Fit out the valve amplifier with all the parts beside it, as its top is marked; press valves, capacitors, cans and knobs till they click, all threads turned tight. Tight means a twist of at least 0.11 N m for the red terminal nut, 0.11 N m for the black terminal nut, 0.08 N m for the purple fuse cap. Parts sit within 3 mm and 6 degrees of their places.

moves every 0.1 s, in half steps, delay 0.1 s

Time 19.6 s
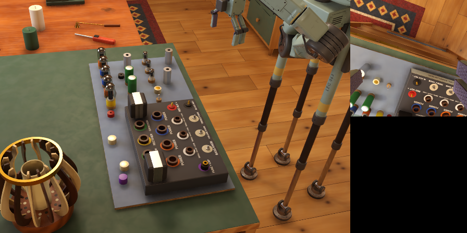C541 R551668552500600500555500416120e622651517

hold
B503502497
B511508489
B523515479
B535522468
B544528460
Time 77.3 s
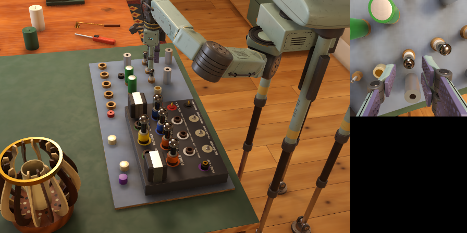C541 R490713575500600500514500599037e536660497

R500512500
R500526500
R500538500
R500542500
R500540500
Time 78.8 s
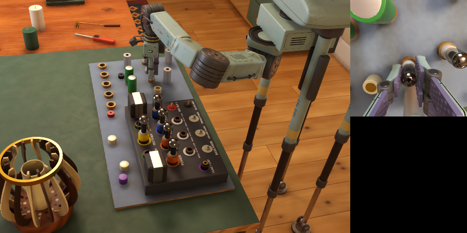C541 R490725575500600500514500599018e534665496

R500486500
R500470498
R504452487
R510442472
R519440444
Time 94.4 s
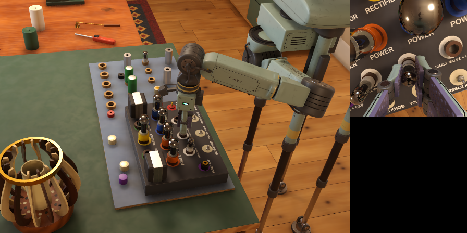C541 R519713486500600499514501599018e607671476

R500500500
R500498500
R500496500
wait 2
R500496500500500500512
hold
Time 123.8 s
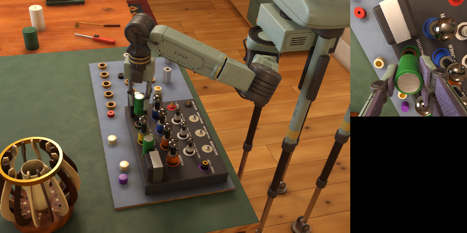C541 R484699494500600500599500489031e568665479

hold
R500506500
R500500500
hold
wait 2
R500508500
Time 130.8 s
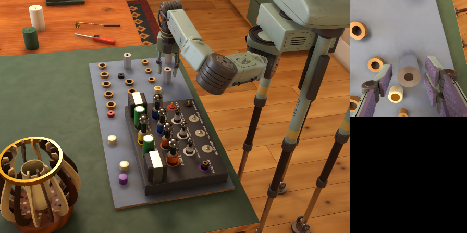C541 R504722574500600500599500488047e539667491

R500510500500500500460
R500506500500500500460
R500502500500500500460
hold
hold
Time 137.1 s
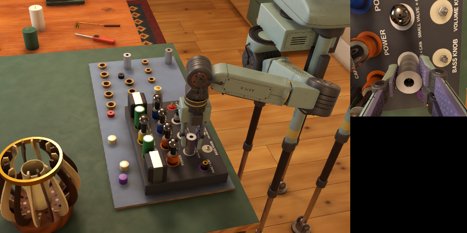C541 R524712468500600499599500513028e611672477

R500512500
R500504500
R500498500
R500496500
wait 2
R500496500500500500511
hold
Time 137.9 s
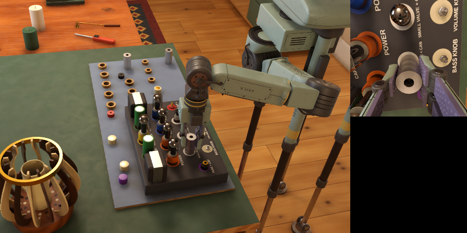C541 R524712468500600500599500513028e612672477

hold
hold
hold
hold
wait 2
R500486500
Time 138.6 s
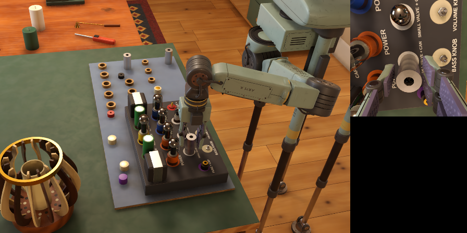C541 R524712468500600500599500513039e611671477

R500470502500500500507
R498446502
R497430505
R488416524
R479412546
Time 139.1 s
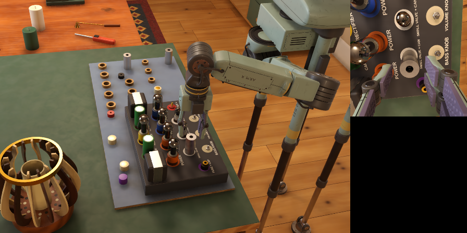C541 R523700469500600500599500513046e610667478

R466430573e454466506
R456454588e445484497
R452480599e440490496
R450494604e439492496
R451506606
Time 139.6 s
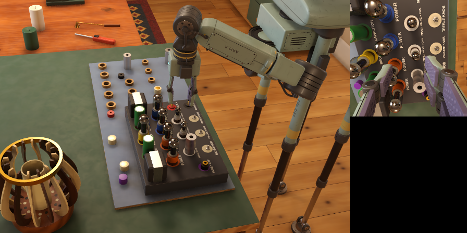C541 R512686492500600499599500513046e595659479

R449512608
R450516604e430490506
R451514606e424492509
R450514604
R450516604
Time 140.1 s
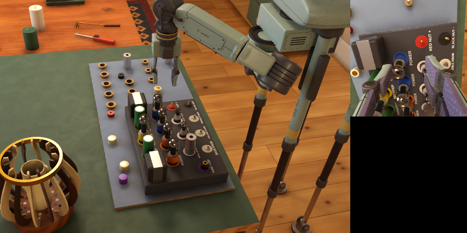C541 R500690520500600499599500513046e576655481

R450516604e414496520
R449516606e402510522
R449516606
R452516601e405510536
R452516603e401516541
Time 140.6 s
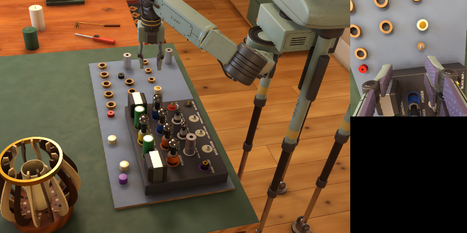C541 R487694547500600499599500513046e553654489

R449520606e405512550
R450522602
R452520601
R450522602e418516566
R450526600e416532569
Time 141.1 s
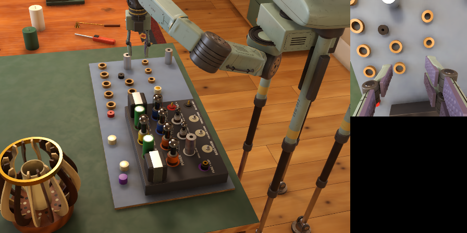C541 R475699573501600499599500513046e530656505

R452532599e425530571
R456532590e441520569
R467534568
R474538551
R484534527
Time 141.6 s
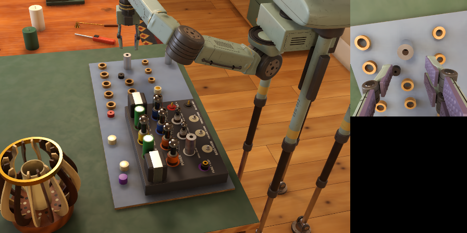C541 R465708594501600499599500513046e515662521

R493528509
hold
R500506498
hold
hold
R502512500
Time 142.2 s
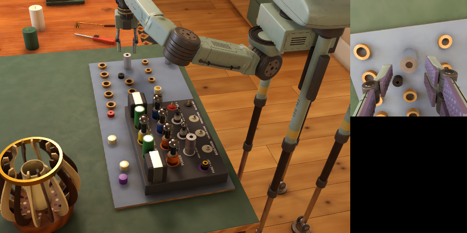C541 R464711596500600500599500513046e514664522

R502524500
R502536500
R500540500
R500540500
R500534500
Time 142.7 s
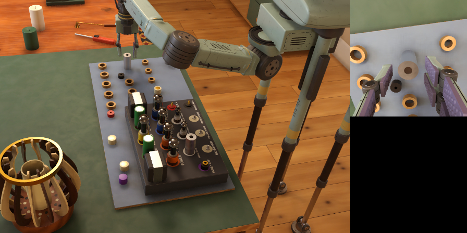C541 R464718596500600500599500513046e513667521

R500522500
R500516500500500500460
R500510500500500500460
R500506500500500500460
R500502500500500500460
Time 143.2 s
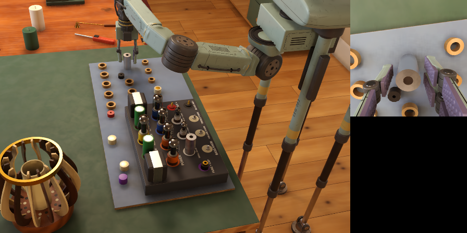C541 R464724596500600500599500513038e513669520

R500500500500500500465
hold
hold
hold
hold
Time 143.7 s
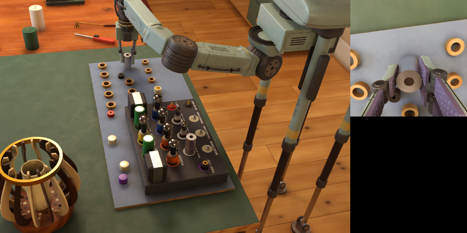C541 R464724596500600500599500513028e513669520

R500486498
R501470494
R509452480
R518444464
R531440442500498500500
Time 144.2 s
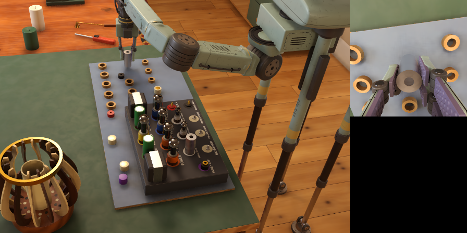C541 R465717593500600500599500513028e516665517

R539440420
R546446409
R549452403500498498500
R549458403
R550460400500498498500
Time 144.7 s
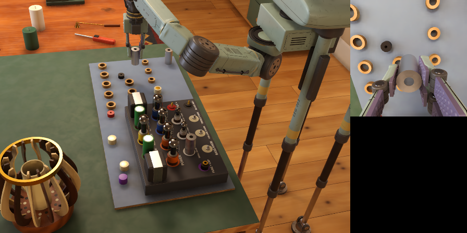C541 R476703572499600500599501515028e532661500

R550462400500496498500
R550466398
R550468400500496498500
R550468398500496498500
R550470400500496498500
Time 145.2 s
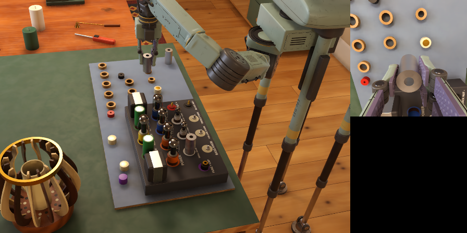C541 R489694546499600501598501518028e553662485

R550474398498496498500e590496467
R552474396498496498500e601484475
R553474396500496498500e596492480
R552478398500496500500e595494486
R552482396e594490492
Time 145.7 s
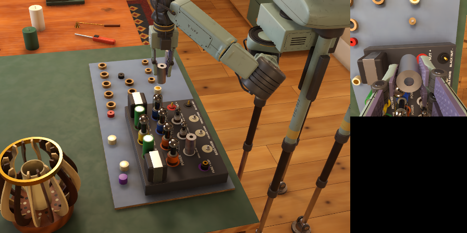C541 R502687520500600500598500521028e577661478

R552484396e586494496
R552492396500498498500e584492502
R548504401e578500503
R546516411e570500507
R533532434498498500500e558500507
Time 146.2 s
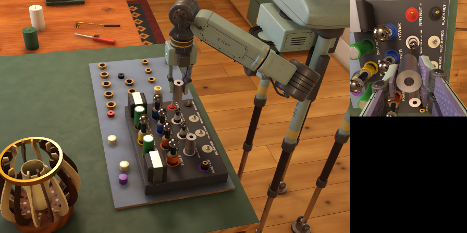C541 R514685496500600501597500522028e595660478

R521542456e541508501
R511540480e522516496
R503532493e509518494
R500518498e502508498
hold
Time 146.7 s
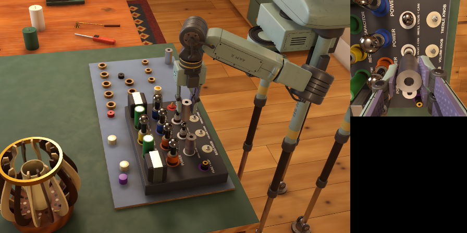C541 R519694486500600500597500523028e604662478

hold
hold
R500510502
R500524502
R500538502
R500544500
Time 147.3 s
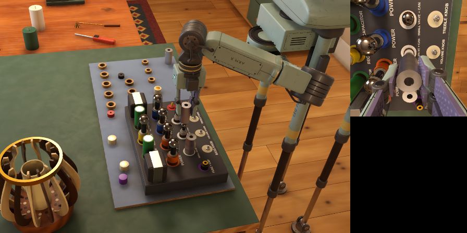C541 R519697486500600500597500523028e604664478

R500540500
R500536500
R500528500
R500520500
R500514500
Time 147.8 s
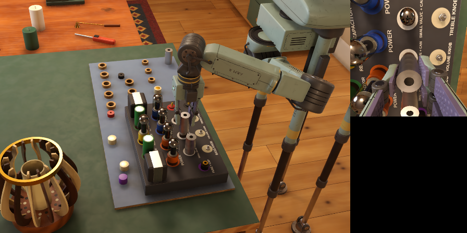C541 R519707486500600500597500523028e606669476

R500510500
R500508500
R500506500
R500506500
R500506500
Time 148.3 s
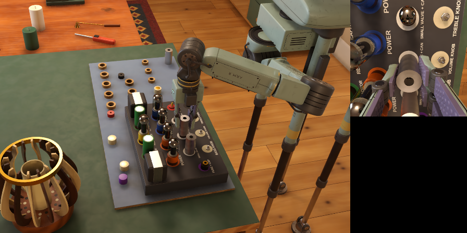C541 R519709486500600500597500523028e606670476

hold
hold
hold
R500506500
R500512500
R500518500
